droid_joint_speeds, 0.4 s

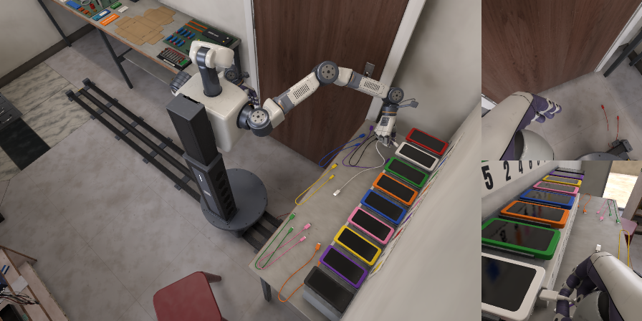R joints 106 18 122 59 7 74 -30, 395 -709 916, -8 -51 -86, -99 16 0, 0, tips 17 42 106, 20 49 108, 7 45 62, -10 43 56, -22 42 51. L joints 14 27 -26 126 51 -96 53, 365 64 785, -50 -44 -74, -86 21 46, 96, tips 15 12 123, 21 -106 124, 4 -106 125, -13 -107 122, -28 -104 102. Torso joints 609. Base. Camera -589 -728 2104, 39 39 -84, 59 -80 -10

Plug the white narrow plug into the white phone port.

[0.00, 0.01, 0.00, -0.01, 0.00, 0.00, 0.00, 1.00, 0.000, 0.000, 0.000, 0.000, 0.000, 0.000, 0.000, 0.000, 0.000, 0.000, 0.000, 0.000, 0.000, 0.000, 0.000, 0.00, 0.00, 0.00, 0.00, 0.00, 0.00, 0.00, 0.00, 0.000, 0.000, 0.000, 0.000, 0.000, 0.000, 0.000, 0.000, 0.000, 0.000, 0.000, 0.000, 0.000, 0.000, 0.000, 0.000, 0.000, 0.000, 0.000]
